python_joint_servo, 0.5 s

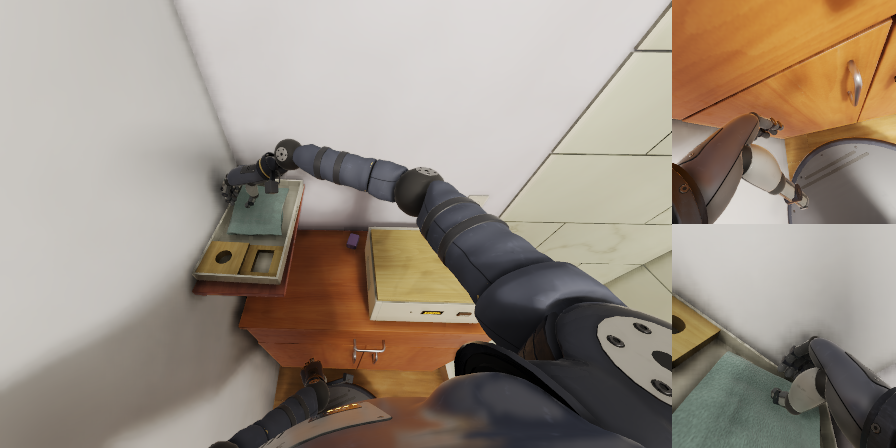R joints 75 14 -79 61 106 -39 -39, 659 84 1118, 12 32 -94, 33 88 34, 25, tips 15 27 124, 21 67 125, 4 67 126, -13 67 122, -28 69 110. L joints 7 -4 -73 34 -27 -37 95, 240 -5 566, -26 0 -97, -97 0 26, 96, tips 15 12 123, 21 -106 124, 4 -106 125, -13 -107 122, -28 -104 102. Torso joints 854. Base. Head -19 49. Camera 124 -25 1562, 62 -21 -75, -32 -95 0
right.servo_j([1.315, 0.243, -1.385, 1.069, 1.848, -0.680, -0.686])
right.gripper.move(0.025)
right.move_thumb(0.015, 0.027, 0.124)
right.move_index(0.021, 0.067, 0.125)
right.move_middle(0.004, 0.067, 0.126)
right.move_ring(-0.013, 0.067, 0.122)
right.move_little(-0.028, 0.069, 0.110)
left.servo_j([0.119, -0.077, -1.281, 0.594, -0.475, -0.647, 1.661])
left.gripper.move(0.096)
left.move_thumb(0.015, 0.012, 0.123)
left.move_index(0.021, -0.106, 0.124)
left.move_middle(0.004, -0.106, 0.125)
left.move_ring(-0.013, -0.107, 0.122)
left.move_little(-0.028, -0.104, 0.102)
torso.move(0.854)
base.move(0.000, 0.000, 0.000)
head.move(-0.329, 0.853)

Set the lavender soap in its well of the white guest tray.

right.servo_j([1.424, 0.327, -1.424, 1.176, 1.823, -0.787, -0.548])
left.servo_j([0.118, -0.073, -1.281, 0.602, -0.472, -0.650, 1.658])
